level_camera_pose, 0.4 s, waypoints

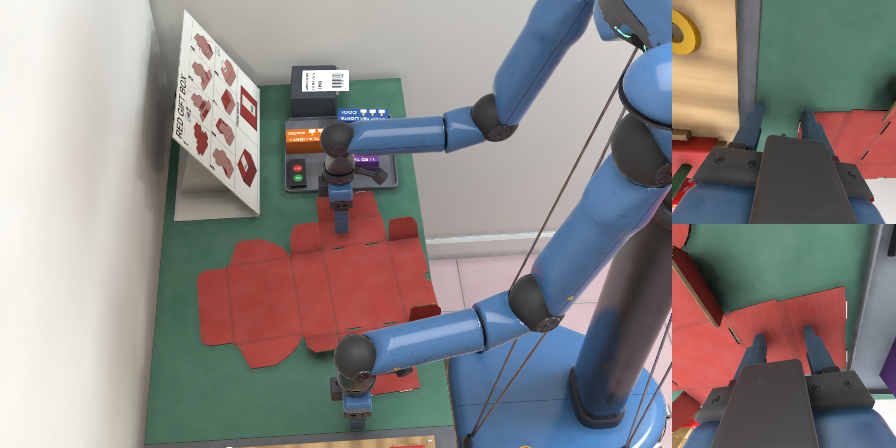R -28 1512 1262, 0 100 -10, -5 10 99, 54. L -1 1512 795, -1 100 10, -6 -10 99, 55. Base. Camera 1529, -2 77 64, 100 3 0
R493878566500600490495510599054 L500878449499600510494490599055 B500500500

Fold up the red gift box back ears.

R493879566501599490495510599055 L505875461500600504488496599000
